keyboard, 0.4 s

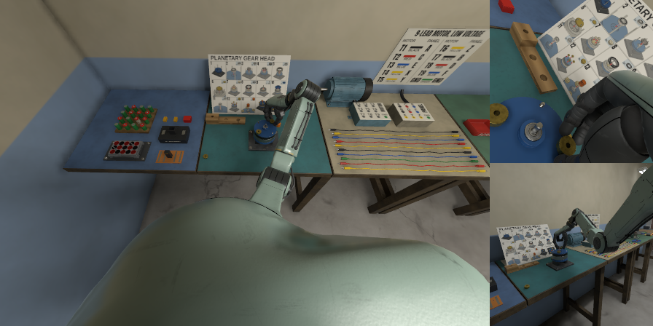R 135 647 624, 0 100 0, -56 0 83, 23, tips 20 35 149, 31 77 150, 8 77 150, -13 48 80. Base. Camera 1652, 0 86 51, 100 0 0

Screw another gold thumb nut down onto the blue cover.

> a4 s17
